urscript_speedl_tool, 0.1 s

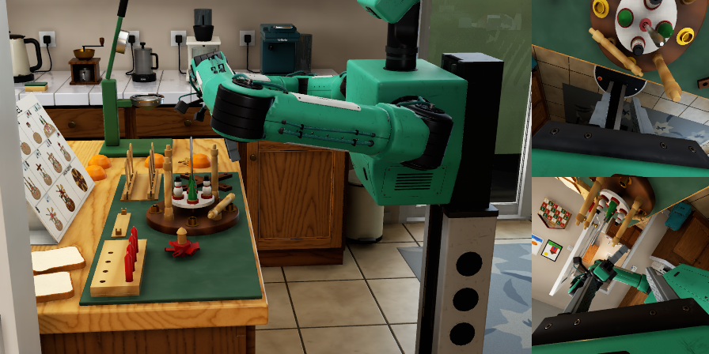R -119 416 1844, 14 22 -97, 71 65 25, 80. L -73 463 1622, 25 97 -4, -18 9 98, 33. Base. Camera 632, 0 30 95, 100 -1 0

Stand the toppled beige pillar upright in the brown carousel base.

speedl(in_tool([-0.082, -0.009, -0.093, -0.04, -0.02, -0.45]), a=5) # right
rq_move(70) # right
speedl(in_tool([-0.040, 0.062, 0.013, 0.46, -0.18, 1.24]), a=5) # left
rq_move(180) # left
set_base([0.000, 0.000, 0.00])
